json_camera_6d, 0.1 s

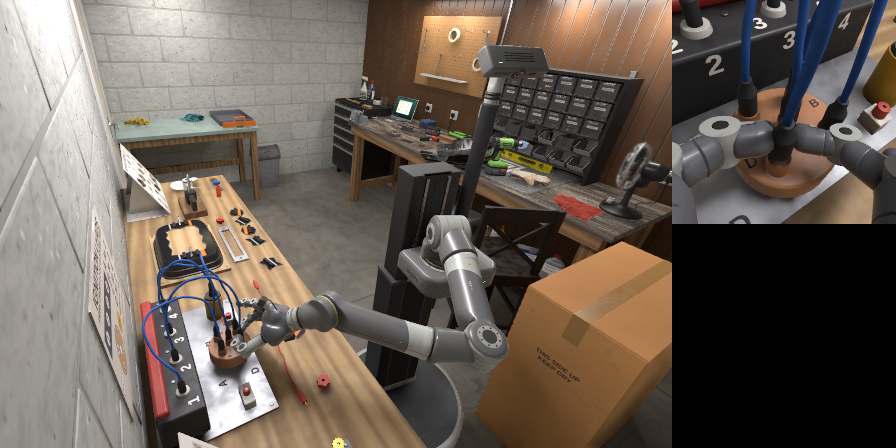R -275 307 966, -91 31 29, 9 -53 85, 10, tips 0 -18 156, 30 94 177, 0 15 159, -30 97 176. Base. Camera 867, 5 -87 -49
{"arm": {"position": [-0.275, 0.307, 0.966], "rotation": [-0.409, -0.793, -0.451, 0.088, -0.527, 0.845], "gripper": 0.010, "thumb": [0.000, -0.018, 0.156], "index": [0.030, 0.094, 0.177], "middle": [0.000, 0.015, 0.159], "ring": [-0.030, 0.097, 0.176]}, "base": [0.000, 0.000, 0.000]}

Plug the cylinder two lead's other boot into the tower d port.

{"arm": {"position": [-0.275, 0.316, 0.971], "rotation": [-0.410, -0.792, -0.452, 0.088, -0.528, 0.845], "gripper": 0.000, "thumb": [0.000, -0.003, 0.147], "index": [0.030, 0.094, 0.177], "middle": [0.000, -0.011, 0.142], "ring": [-0.030, 0.096, 0.176]}, "base": [0.000, 0.000, 0.000]}
